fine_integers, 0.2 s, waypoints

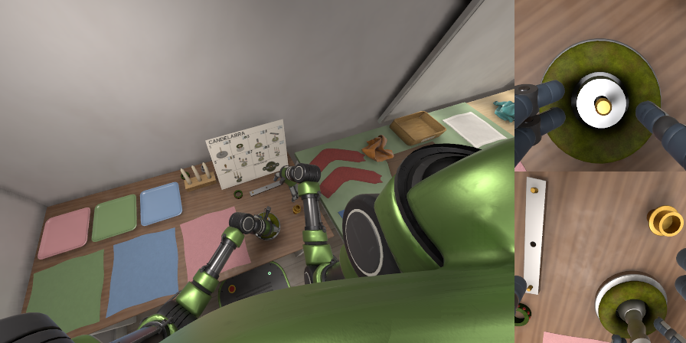R 431 -288 166, 0 0 -100, -94 -34 0, 118, tips 0 -68 146, 12 66 147, -12 67 147. L 331 -156 79, 32 -28 -90, -70 -71 -2, 55, tips 0 37 145, 12 -36 146, -12 -35 146. Base. Head -20 58. Camera 97 -25 969, 50 -18 -85, -34 -94 0
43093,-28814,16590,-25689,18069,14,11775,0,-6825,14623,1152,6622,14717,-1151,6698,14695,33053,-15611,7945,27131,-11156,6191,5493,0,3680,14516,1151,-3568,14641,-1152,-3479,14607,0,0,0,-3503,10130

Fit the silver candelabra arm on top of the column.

43736,-28545,16012,-25550,18266,31,10152,0,-5825,14523,1152,5622,14617,-1151,5598,14595,32069,-14534,11088,27123,-11161,6214,5552,0,3708,14518,1152,-3590,14638,-1151,-3502,14592,3,-14,-1,-3523,10135
